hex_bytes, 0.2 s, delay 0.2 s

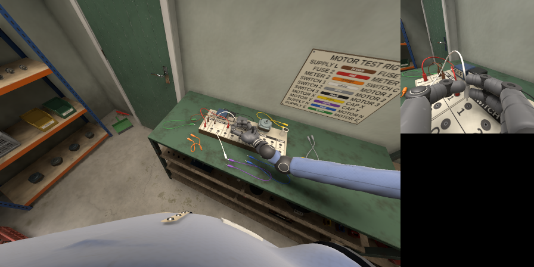R 230 645 585, -43 16 89, 90 9 42, 2, tips 0 -15 159, 15 6 161, -15 14 161. Base. Camera 753, 0 79 62, 100 1 0

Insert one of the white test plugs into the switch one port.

7F7818802800800800FFF800800800800800800800800800800800800
